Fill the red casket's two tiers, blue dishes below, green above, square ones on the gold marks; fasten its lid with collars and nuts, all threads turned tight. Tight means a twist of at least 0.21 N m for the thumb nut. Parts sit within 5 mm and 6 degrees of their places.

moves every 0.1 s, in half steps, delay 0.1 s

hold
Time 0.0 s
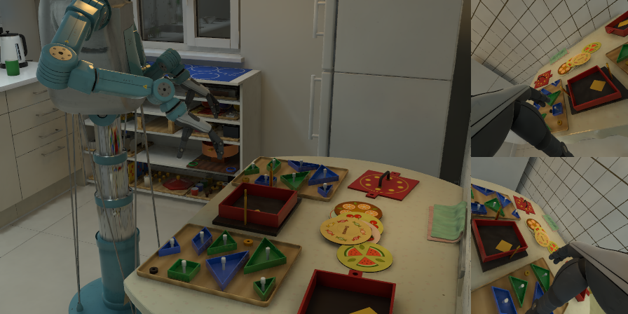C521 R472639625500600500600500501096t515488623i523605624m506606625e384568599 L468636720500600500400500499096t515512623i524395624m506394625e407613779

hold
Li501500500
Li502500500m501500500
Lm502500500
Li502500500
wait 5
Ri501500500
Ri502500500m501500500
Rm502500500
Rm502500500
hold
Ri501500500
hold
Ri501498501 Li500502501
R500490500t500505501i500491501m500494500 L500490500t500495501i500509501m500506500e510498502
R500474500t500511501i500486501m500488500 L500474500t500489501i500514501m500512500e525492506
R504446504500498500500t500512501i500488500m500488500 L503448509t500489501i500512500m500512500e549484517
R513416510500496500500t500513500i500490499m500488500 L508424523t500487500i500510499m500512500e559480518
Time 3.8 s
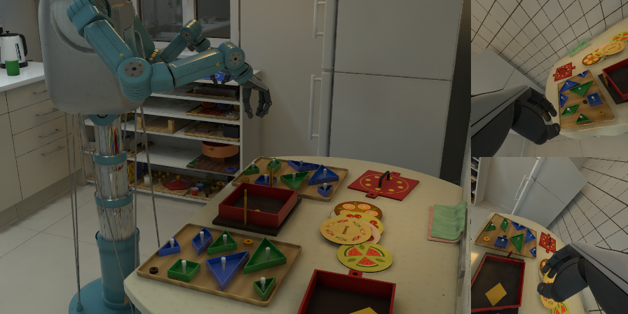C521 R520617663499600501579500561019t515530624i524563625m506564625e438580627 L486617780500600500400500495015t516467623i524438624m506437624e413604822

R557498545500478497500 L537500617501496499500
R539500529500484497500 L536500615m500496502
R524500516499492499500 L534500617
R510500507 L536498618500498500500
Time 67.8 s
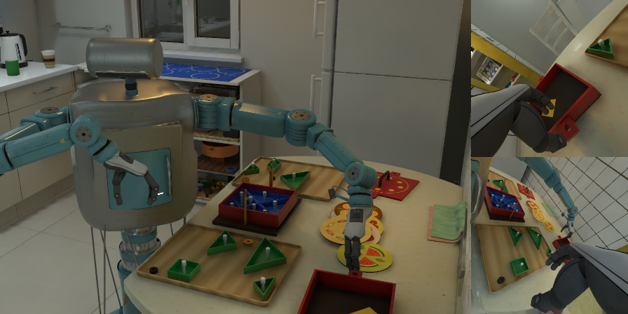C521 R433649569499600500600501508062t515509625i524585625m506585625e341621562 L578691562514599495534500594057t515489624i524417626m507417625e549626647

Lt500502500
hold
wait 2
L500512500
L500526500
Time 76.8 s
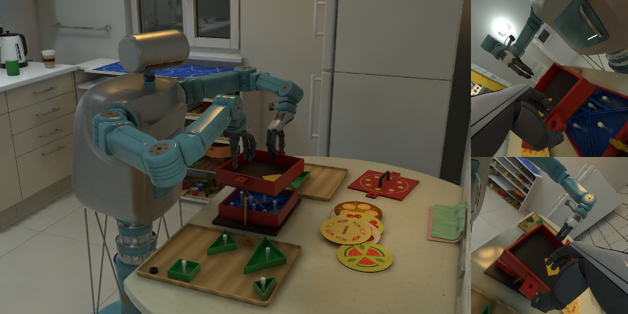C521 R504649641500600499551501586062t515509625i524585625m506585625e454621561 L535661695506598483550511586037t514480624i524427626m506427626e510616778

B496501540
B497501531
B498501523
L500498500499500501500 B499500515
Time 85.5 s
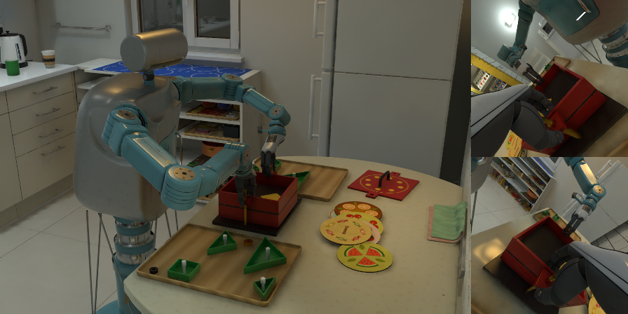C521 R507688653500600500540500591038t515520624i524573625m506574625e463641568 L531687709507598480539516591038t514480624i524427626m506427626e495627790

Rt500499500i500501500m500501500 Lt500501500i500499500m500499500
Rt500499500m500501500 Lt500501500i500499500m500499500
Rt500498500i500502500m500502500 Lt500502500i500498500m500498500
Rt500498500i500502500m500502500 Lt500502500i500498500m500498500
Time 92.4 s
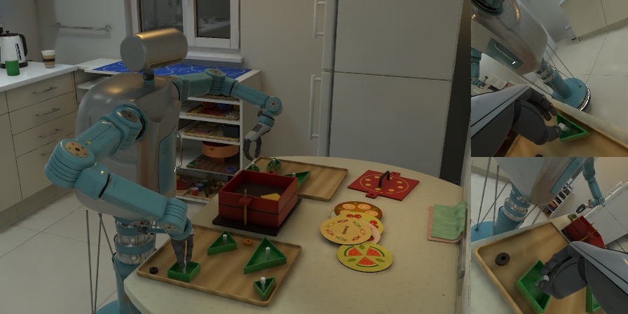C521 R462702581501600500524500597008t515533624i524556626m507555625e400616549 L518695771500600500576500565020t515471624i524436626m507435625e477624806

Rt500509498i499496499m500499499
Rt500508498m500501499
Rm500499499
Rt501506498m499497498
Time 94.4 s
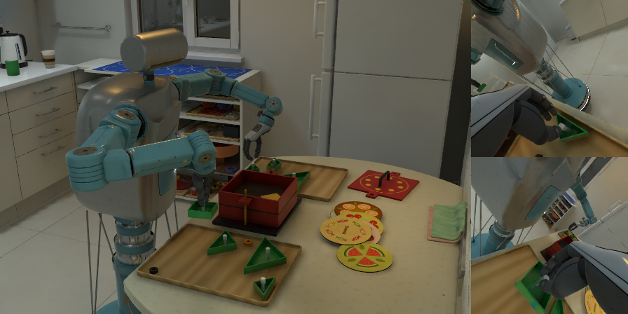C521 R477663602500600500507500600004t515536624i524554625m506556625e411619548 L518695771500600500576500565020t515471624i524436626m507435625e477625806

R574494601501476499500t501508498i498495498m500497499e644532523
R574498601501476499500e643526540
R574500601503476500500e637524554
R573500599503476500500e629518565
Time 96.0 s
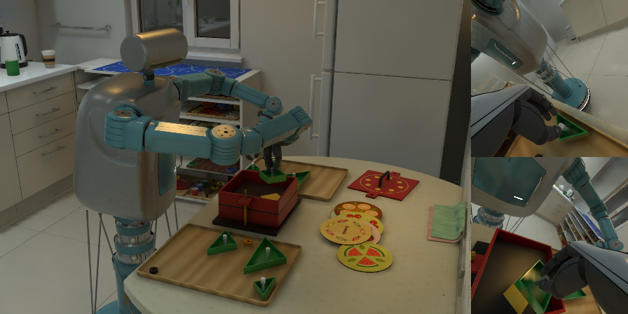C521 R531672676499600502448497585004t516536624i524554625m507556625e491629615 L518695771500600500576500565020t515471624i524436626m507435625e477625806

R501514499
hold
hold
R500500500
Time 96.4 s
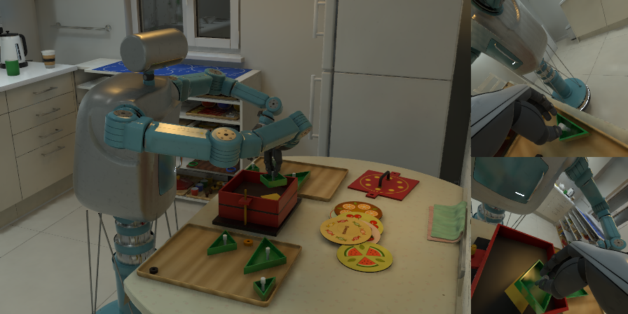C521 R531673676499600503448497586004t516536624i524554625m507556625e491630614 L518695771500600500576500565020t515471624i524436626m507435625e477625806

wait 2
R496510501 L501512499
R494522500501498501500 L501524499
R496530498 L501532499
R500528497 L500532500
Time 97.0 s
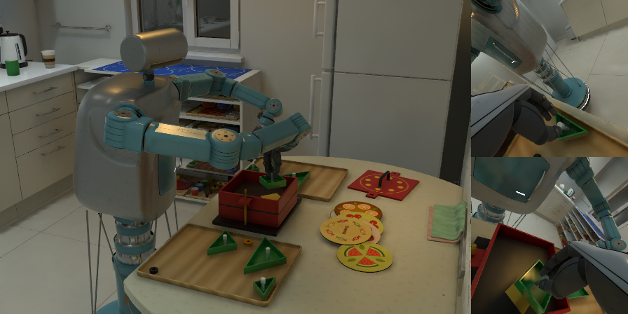C521 R531677676499600503448497585004t516536624i524554625m507556625e491632614 L518698771500600500576500565020t515471624i524436626m507435625e478626805

R503524497 L500524500
R504516499 L500514500
R503508500 L500508500
Rt502508498i498493497
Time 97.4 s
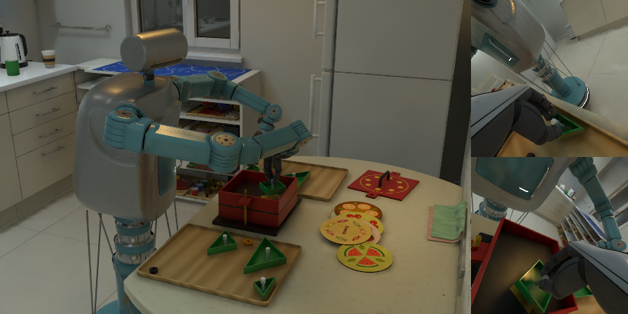C521 R531681675498600503448496585004t516536624i524554625m507556625e490634615 L518702771500600500576500565020t515471624i524436626m507435625e479627805

hold
hold
hold
R500504500500502497500 Lt500494500i500506500m500505500
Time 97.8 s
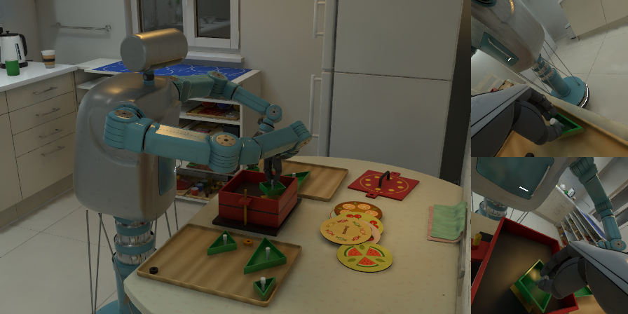C521 R531681675499600503448497585004t516535624i524554625m507556625e490634615 L518703771500600500576500565020t515471624i524436626m507435625e479627805

R499508499
R500516497 Li500507500m500505500
R501520499 Lt500495500i500507500m500505500
R500522500 Lt500495500i500506500m500505500
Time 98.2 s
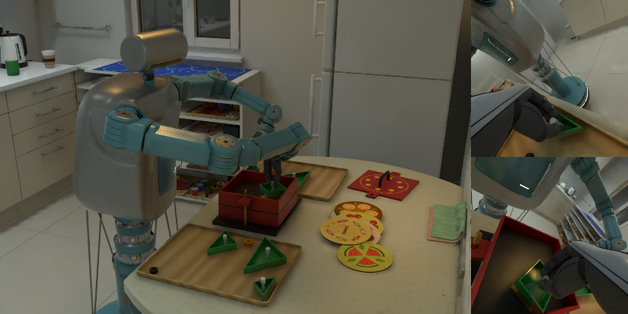C521 R531683675500600503448497586004t516535624i524554625m507556625e490635614 L518703771500600500576500565010t515466624i524441626m507440625e479627805

R500522500 Lt500497500i499502499m500505500
R500518500 Lt500498499i499504498m500501499
R500512500 L500500500t501494497i499505498m500502498
Lt501491497m500502498
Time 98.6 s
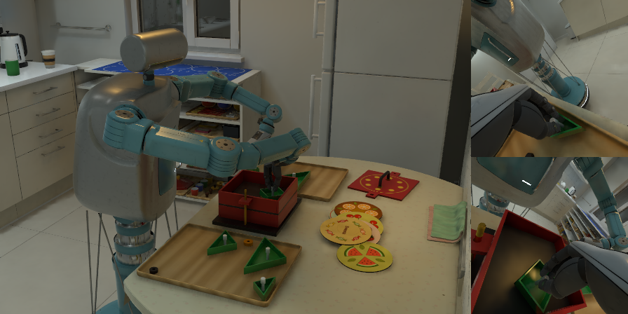C521 R531688675500600503448497586004t516535624i524554625m507556625e489638615 L518703771500600500576500565006t515465625i524445626m507443626e479627805

hold
Lt501492498
Lm499503499
hold
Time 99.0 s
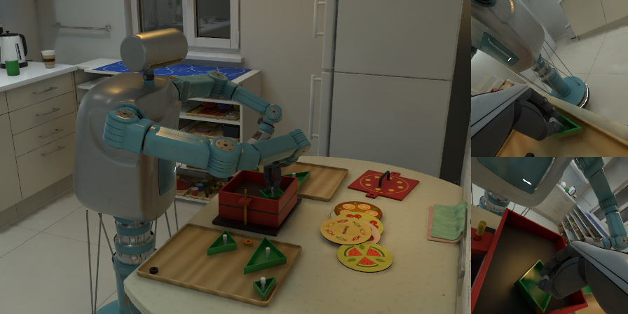C521 R531688675500600503448497586004t516535624i524554625m507556625e489638615 L518703771500600500576500565004t515463624i525445626m506443625e479627805

hold
R500502500t501505499i499497499m500498499 L500484500e497488503
Rt500499500i500499500m500499500 L500464500e494482506
Ri500501500m500501500 L500434500
Rt500498500i500502500m500502500 L500410497500498500500
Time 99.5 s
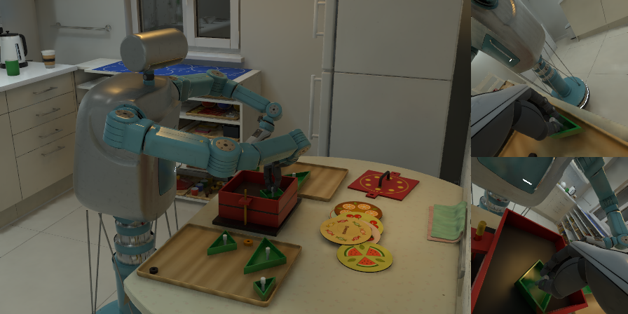C521 R531688675500600503448497586006t515534624i524554625m507556625e489638615 L518698771500600500576500565004t515463624i525445626m506443625e477624806

Rt500498500i500503500m500503500 L500396480500490500500
R500498500t500497500i500503500m500503500 L498398458499480501500i498506498m500504498
R500484500t500494500i500509500m500507500 L499420426499466501500t501491497
R499464499t500497500 L498446402499454501500t501490497
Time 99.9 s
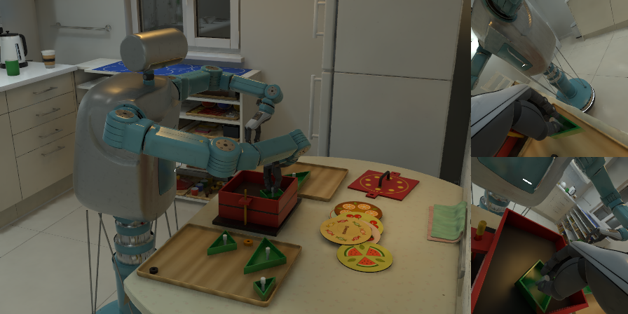C521 R531688675500600503448497586012t515532624i524557625m507559625e489637615 L518677765501600500569500572004t515463624i525445626m506443625e474620808

R493436490500496500500t500498500e503468477 L498466388499448501500i498506498
R481420474500492500500e502460459 L498480383499446501500t502490497e509490495
R462432445500484500500e492472433 L498488380497444500500m500504498e516490490
R441456418500476500500e481488413 L497494378497444500500e521494488
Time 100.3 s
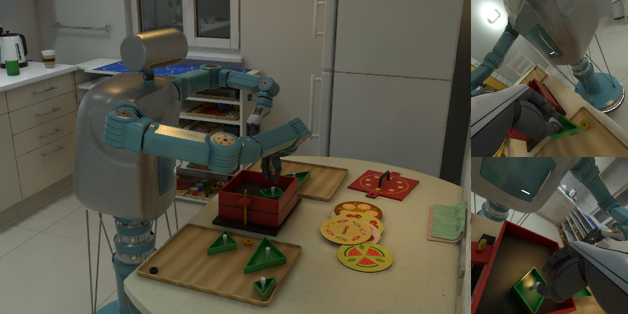C521 R528674671500600503445498583021t515529624i524565625m507564625e489631606 L518670742500600500538500593003t515463624i524445626m506443625e476618807

R431476402499470501500 L497498378497442500500e532496478
R429488399499468501500 L498500377497442500500e543492470
R427496401499470501500 L497502378496444498500e553488460
R427502401499470501500 L497502378496444498500
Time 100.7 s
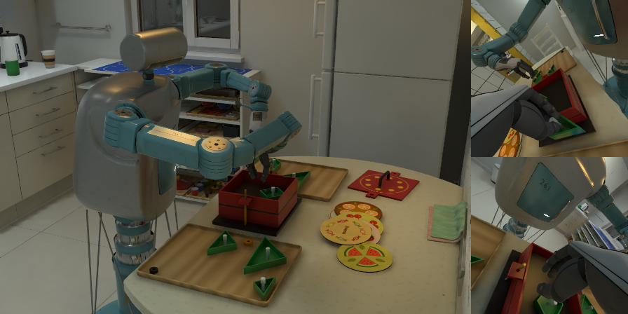C521 R516669654500600502431499572021t515529624i524565625m507565625e484630591 L517670720500600500502500600003t515463624i524445626m506443625e482617803

R430504401499470501500 L498502380496444498500
R430510404499470501500 L497502381497446497500
R431524405497470500500 L497504387499448499500
R436540409497472500500e439508442 L500504392499450499500
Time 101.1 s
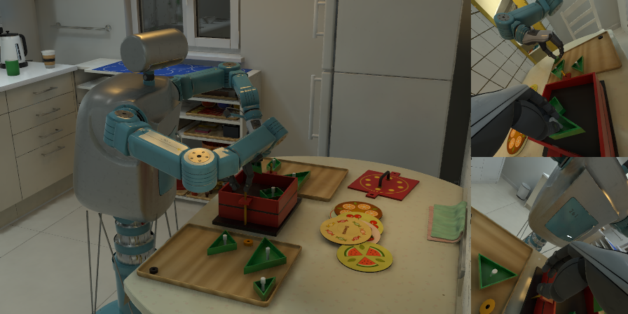C521 R499671631501600501416500554021t515529624i524565625m507565625e470633571 L517670692501600500459501591003t515463624i524445626m506443625e501614784

R451564431499478501500e449516458 L501506408497458497500
R467584457499486501500 L500508428497468497500
R485586481499492501500 L501514458499480499500
R494572494 L500518483t501492498m500503499
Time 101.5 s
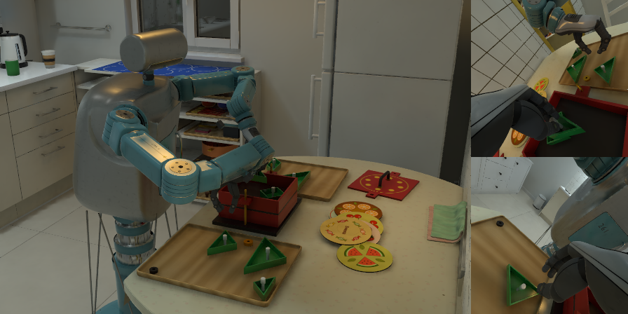C521 R490685618501600501409500541021t515529624i524565625m507565625e462638565 L516671675501600499436502576003t515463624i524445626m506443625e510616766

R500550500 L500514497499498499500t501494498i499505498
R500532500
R500516500
hold
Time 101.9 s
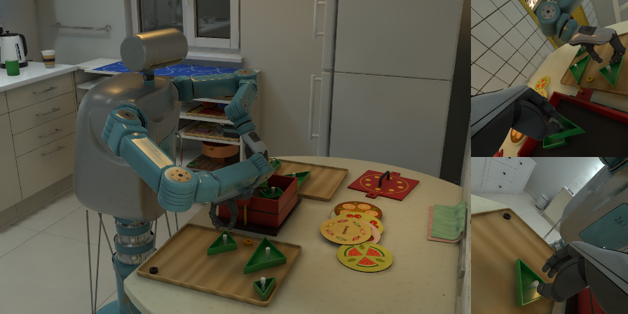C521 R490694618500600500409500541021t515529624i524565625m507565625e461641566 L517674674502600498434502575004t515463624i525446626m506443625e510617765

hold
hold
hold
R501512501 L499504501497498503500
R501524501 L499510501493494504500
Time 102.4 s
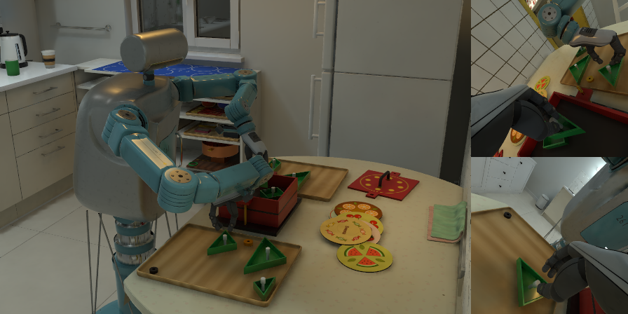C521 R490696618501600500409500541021t515529624i524565625m507565625e461642567 L516674674501600498433503575004t515463624i525446626m506443625e510618766

R501530501 L499518501
R503528500 L499526501496496501500
R501524499 L500528500
R500516500 L500524500
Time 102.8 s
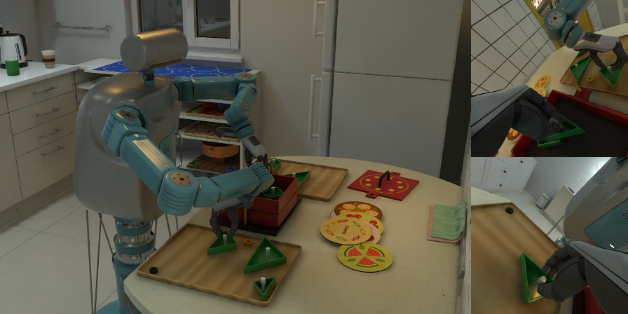C521 R490702618500600500409500541021t515529624i524565625m507565625e461645568 L516679674500600494431504572004t515463624i525446626m506443625e509622767

L500518500
R500502500 L500512500
L500506500
hold
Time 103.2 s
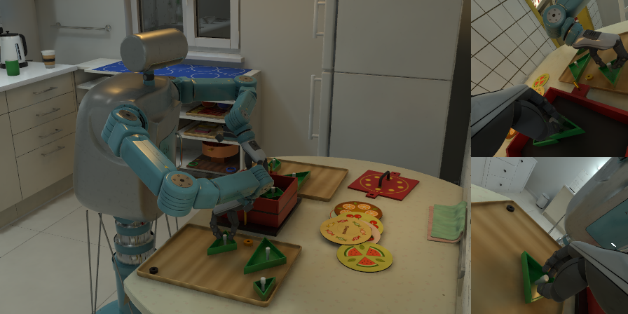C521 R490703618501600500409500541021t515529624i524565625m507565625e461645568 L516681674500600494431504572004t515463624i525446626m506443625e509624767

R500500500499500501500
hold
hold
Rt500503500i499497500m500498500 L500502500
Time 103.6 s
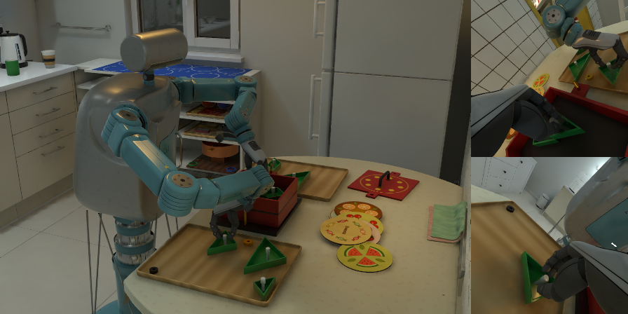C521 R490703618500600500409500541021t515529624i524565625m507565625e461645568 L516681674500600494431504572004t515463624i525446626m506443625e509624767

Rt500505500i499495500m500495500 L500506500501500501500
Rt500505500 L501514501
Rt500505500i500495500m500495500 L500522500
Rt500504500i500495500m500495500 L500524500e500508497
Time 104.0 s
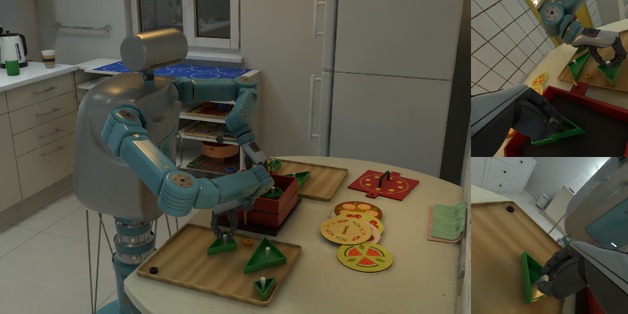C521 R490703618500600500409500541011t515534624i523560625m507560625e461645568 L516684674499600495431503572004t515463624i525446626m506443625e509625767

Rt500504500i500495500m500495500 L500524500
Ri500495500m500495500 L500518500
Rt500502499i500499499m500499499 L500514500
Rt500506498i499498499m500498499
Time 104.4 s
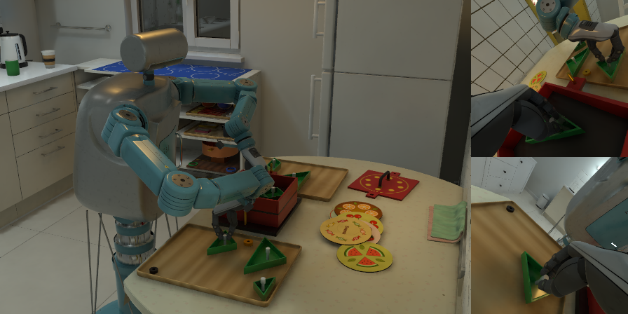C521 R490702618500600500409500541006t515535625i524556626m507556626e461645568 L516688674499600495431503572004t515463624i525446626m506443625e509627766

Rt501511496i499497498m499497498
Rt501511496i499495498m499496498 Lt502492498
Rm499495498
Ri499494498
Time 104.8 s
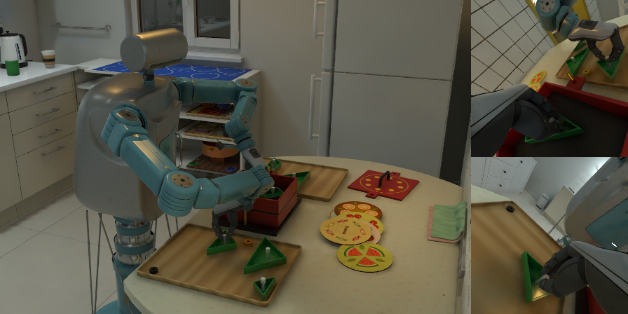C521 R490703618500600500409500541005t515537624i524557625m506556625e461645568 L516688674499600495431503572004t515463624i525446626m506443625e509627766

hold
hold
R500486500 Lt501496499i499502499m500501499
R500466500 Lt500501500i500501500m500501500
R500436500e503468489 Li500499500m500499500
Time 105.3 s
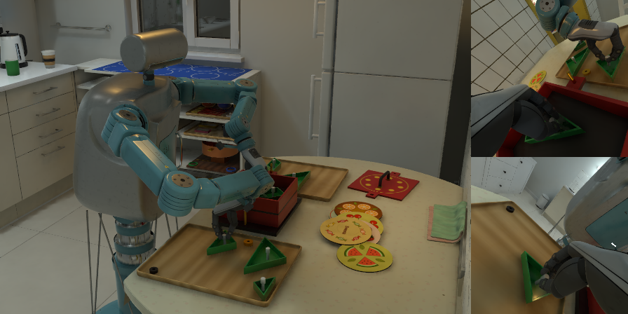C521 R490701618500600500409500541004t516537624i524557625m506555625e461644568 L516688674499600495431503572004t515463624i525445626m506443625e509627766

R500412500e505458487 Lt500502500i500498500m500498500
R501394501500502500500e507454490 Lt500502500i500497500m500497500
R507390507501504501500e514446495 L500498500t500503500i500497500m500497500
R522396523501512501500e525442506 L500486500t500506500i500490500m500493500
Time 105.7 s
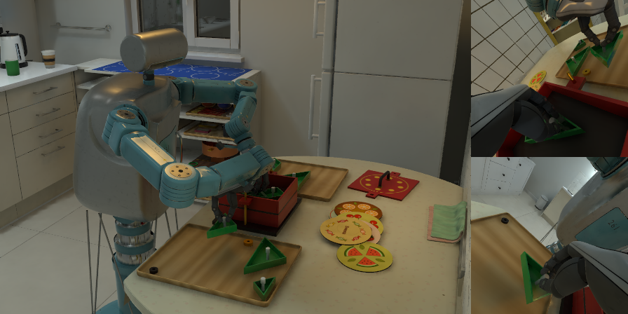C521 R491682618501600500409501542004t516537624i524557625m506555625e463634565 L516688674499600495431503572009t514466624i525443626m506441625e509627766

R542408541501524501500e538450522 L500468503t501505500i499492500m500495500
R560432559501534501500e547466538 L505446520500506500500i499494500
R573456571501542501500e551478548 L512436544500514500500
R580476578501546501500 L518448577500524500500
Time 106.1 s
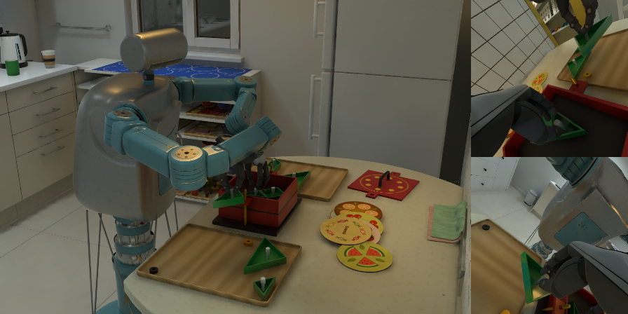C521 R498665626500600500416500555004t516537624i524557625m506555625e470627570 L516682675499600495432503573021t515471624i524435626m506435625e509623768

R582490580501548501500 L522468601501532501500
R583500581500548500500 L526484614503536500500
R583506581501548499500 L527490615503536500500
R576516574501544499500 L527496615501538499500
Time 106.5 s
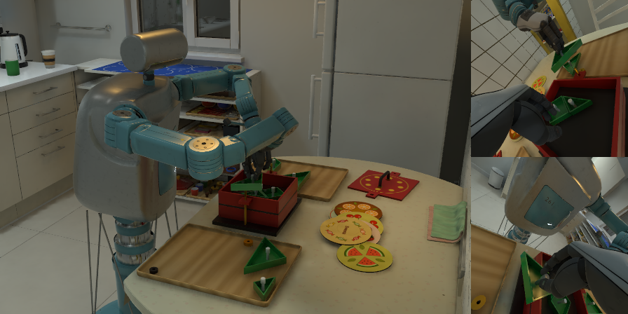C521 R515662643498600501439498580004t516537624i524557625m506555625e480625582 L521674695499600496449503586021t515471624i524435626m506435625e497616789

R566526564501538499500 L529498617501538499500
R543540542501526499500 L527500618503538500500
R521550519t500508498i498493498 L526502617503538500500
R507544504500504497500 L526502614503538500500e467504523
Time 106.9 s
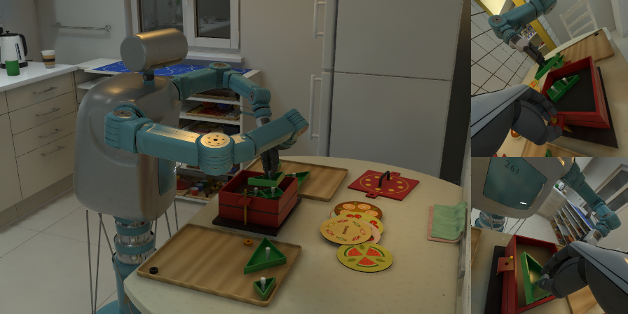C521 R529668656498600502463497593004t516537624i524557625m506555625e485629593 L527673722499600497477502597021t515471624i524435626m506435625e480618804

R501528501 L526502617503538500500e476500515
R500514500 L527500618503538500500e486500508
L526504617503538500500
L526508617504538499500
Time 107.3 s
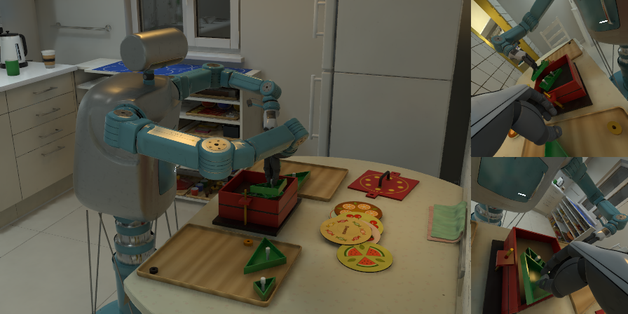C521 R529673657499600502464498593004t515537624i523557626m506555625e485630593 L533673747499600498504502600021t515471624i524435626m506435625e477618807

L527512615504538499500
L524520615503536500500
L523532608503536500500
L519554587504528499500e540510473
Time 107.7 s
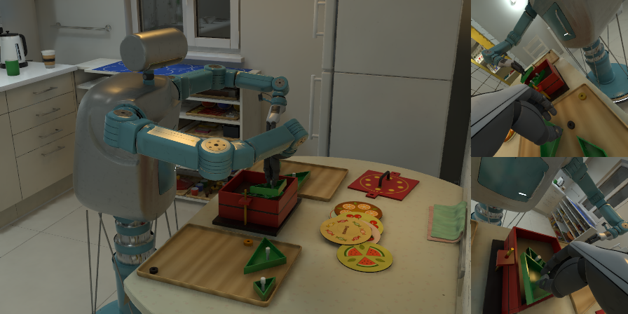C521 R529673657499600502464498593004t515537624i523557626m506555625e485630593 L538676771500600498529502596021t515471624i524435626m506435625e481620803

L514572558506520500500e536518471
L506574530e526524478
L501566510
L500546503
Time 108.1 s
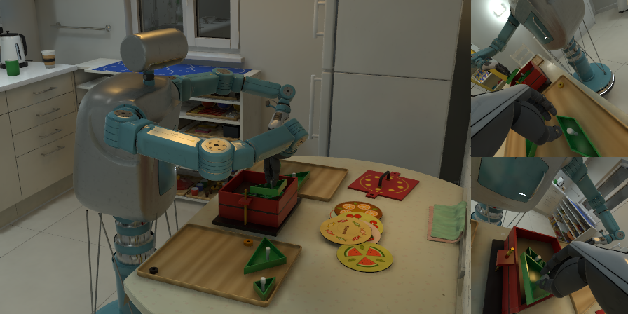C521 R529674657499600502464498593004t515537624i523557626m506555625e485631593 L540688781500600499540501591021t515471624i524435626m506435625e486623799

L500528500
L499514499
L500506500500502500500
L500500500
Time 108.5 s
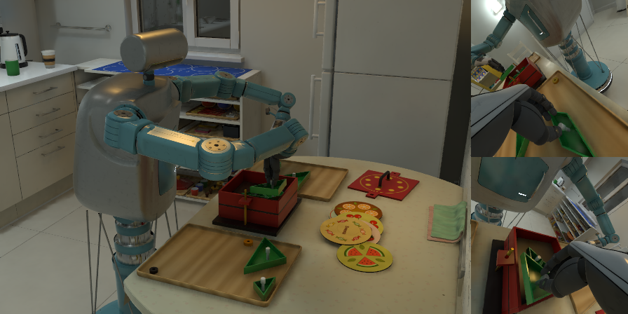C521 R529673657499600502464498593004t515537624i523557626m506555625e485631593 L540695781500600500541500591021t515471624i524435626m506435625e488626798

L500500500500500500500
hold
L500500500
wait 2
R499502501501504504500 L501510499
R497508503503506506500 L501522499
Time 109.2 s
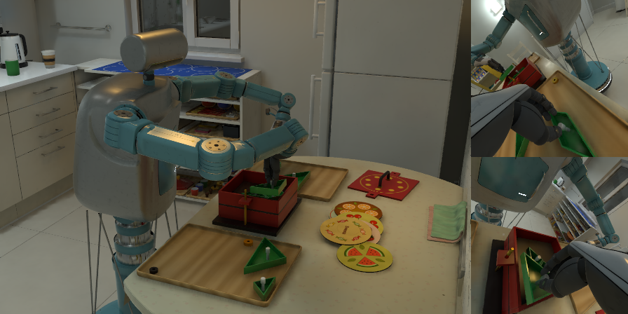C521 R529674657499600502464498593004t515537624i523557626m506555625e485631593 L540695781500600500541500591021t515471624i524435626m506435625e488626798

R498518504503506506500 L501530499
R499526501 L501530499
R500528497 L500522500
R503524494 L500514500
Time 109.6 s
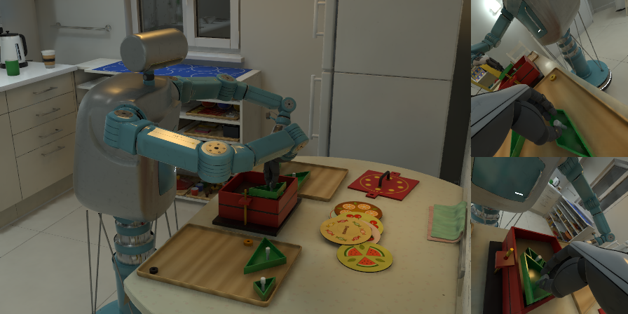C521 R529678657496600504468495594004t515537624i523557626m506555625e484634593 L541701781500600500541500591021t515471624i524435626m506435625e489630796

R503516494
R502510496
hold
R500502500
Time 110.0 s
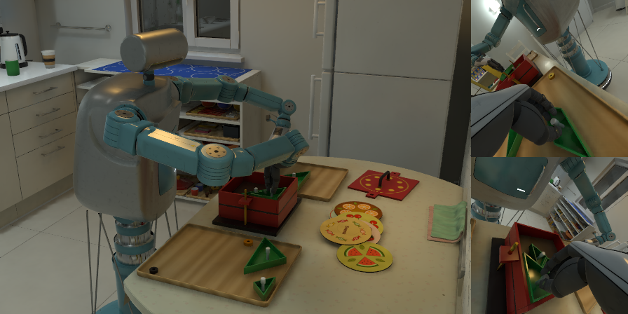C521 R529681656496600504468495594004t515537624i523557626m506555625e484635593 L541703781500600500541500591021t515471624i524435626m506435625e490630796

hold
hold
hold
R500502500 Lt500495500i500506500m500504500
R500506500
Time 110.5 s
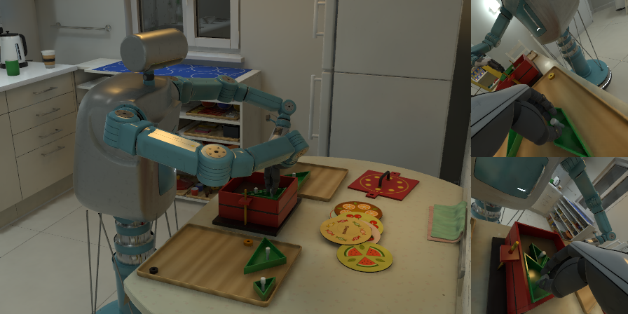C521 R529681656496600504468495594004t515537624i523557626m506555625e484635593 L541702781500600500541500591020t515470624i524436626m506436625e490630796

R500514500 L500502500t500495500i500506499m500504500
R500522500 Lt500495500i500507499m500504500
R500524500 Lt500496500i500506500m500504500
R500524500 Lt500495500m500504500
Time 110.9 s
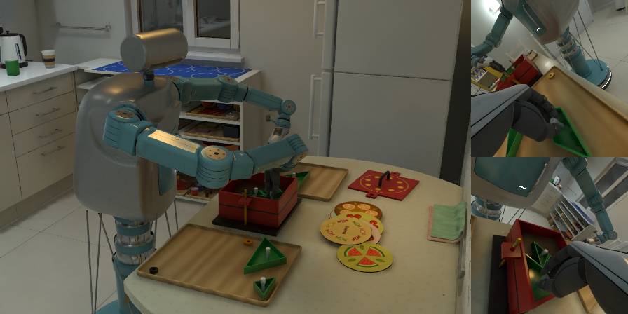C521 R529685656496600504468495594004t515537624i523557626m506555625e484637594 L541703781500600500541500591008t515465625i524443626m506441625e490630796

R500520500 Lt500501500i500499500m500504500
R500514500i499492497m501497498 Lm500505500
L500500500t500496499i499504499m500500499
Lt501490498i499506499m500501499
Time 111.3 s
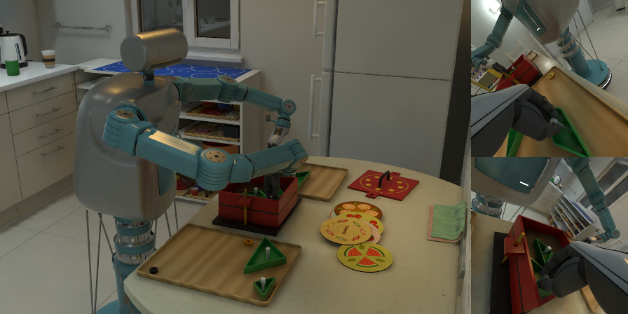C521 R529688656496600504468495594004t515537624i524556625m506555625e484639594 L541703781500600500541500591007t515466625i524443626m506444626e490630796

Lm500500499
Lt501491497m500502499
Li499506498m500503498
hold
Li498506498
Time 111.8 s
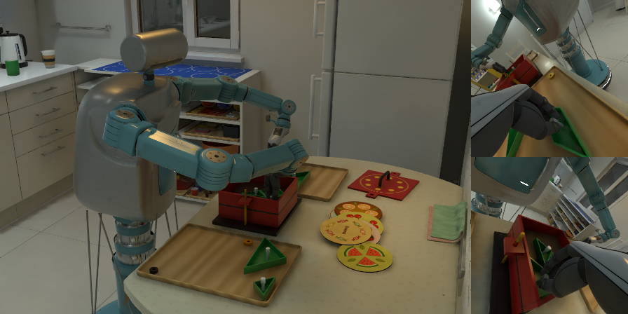C521 R529688656496600504468495595004t515537624i524556625m507555625e484639594 L541703781500600500541500591004t515463624i525445626m506443625e490630796

R499502499t500504499i499496499m500499500 L500492500t501491498
Rt500499500i500499500m500499500 L500476500
Ri500501500m500501500 L500450500t501491497m500504499
Rt500498500i500502500m500502500 L500420500
